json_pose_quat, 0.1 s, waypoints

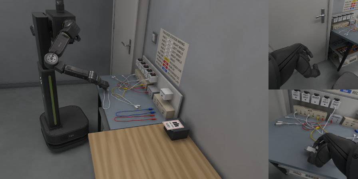R 235 -438 26, 19 44 -88, 91 -41 -1, 5, tips 15 26 91, 16 50 92, 6 38 52, -8 35 47, -18 35 43. L 271 316 181, -14 -51 -85, -97 26 0, 15, tips 14 -20 90, 14 -58 91, 6 -37 62, -8 -34 56, -18 -33 50. Base. Camera -400 -1719 843, 52 70 -49, 83 -54 10
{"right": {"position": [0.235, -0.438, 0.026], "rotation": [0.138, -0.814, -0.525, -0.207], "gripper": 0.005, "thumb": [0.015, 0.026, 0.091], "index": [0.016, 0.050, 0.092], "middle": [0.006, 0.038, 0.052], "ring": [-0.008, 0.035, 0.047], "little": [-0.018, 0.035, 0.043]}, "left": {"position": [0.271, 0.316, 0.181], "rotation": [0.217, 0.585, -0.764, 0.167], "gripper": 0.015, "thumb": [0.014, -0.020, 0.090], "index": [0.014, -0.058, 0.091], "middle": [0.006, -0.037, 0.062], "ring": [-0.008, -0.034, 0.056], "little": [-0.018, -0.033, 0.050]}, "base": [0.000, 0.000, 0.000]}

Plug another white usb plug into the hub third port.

{"right": {"position": [0.307, -0.407, 0.039], "rotation": [0.109, -0.874, -0.416, -0.226], "gripper": 0.000, "thumb": [0.017, 0.043, 0.081], "index": [0.019, 0.034, 0.081], "little": [-0.018, 0.035, 0.042]}, "left": {"position": [0.271, 0.316, 0.180], "rotation": [0.218, 0.586, -0.762, 0.168], "gripper": 0.016, "thumb": [0.015, -0.019, 0.091], "index": [0.014, -0.059, 0.091], "middle": [0.006, -0.037, 0.061]}}
